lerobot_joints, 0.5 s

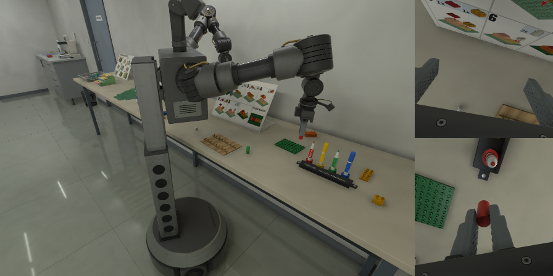R joints 111 35 -118 101 -71 14 4, 535 -288 165, 0 0 -100, -50 -87 0, 16. L joints 140 37 -147 144 -48 8 -145, 350 299 198, -1 0 -100, 57 -82 0, 110. Torso joints 773. Base. Camera -55 -1015 606, 19 86 -48, 97 -22 -2
{"right_j1.pos": 111.2, "right_j2.pos": 35.3, "right_j3.pos": -118.1, "right_j4.pos": 101.1, "right_j5.pos": -71.5, "right_j6.pos": 14.0, "right_j7.pos": 3.9, "right_grip.pos": 15, "left_j1.pos": 140.4, "left_j2.pos": 36.5, "left_j3.pos": -146.7, "left_j4.pos": 143.9, "left_j5.pos": -47.7, "left_j6.pos": 8.5, "left_j7.pos": -144.7, "left_grip.pos": 100, "t1.pos": 773.0, "forward.pos": 0.0, "left.pos": 0.0, "turn_left.pos": 0.0}

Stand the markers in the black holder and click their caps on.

{"right_j1.pos": 113.8, "right_j2.pos": 36.3, "right_j3.pos": -120.4, "right_j4.pos": 90.4, "right_j5.pos": -74.1, "right_j6.pos": 19.0, "right_j7.pos": -8.7, "right_grip.pos": 0, "left_j1.pos": 140.4, "left_j2.pos": 36.6, "left_j3.pos": -146.7, "left_j4.pos": 143.9, "left_j5.pos": -47.7, "left_j6.pos": 8.5, "left_j7.pos": -144.8, "left_grip.pos": 100, "t1.pos": 773.0, "forward.pos": 0.1, "left.pos": 0.0, "turn_left.pos": 0.0}
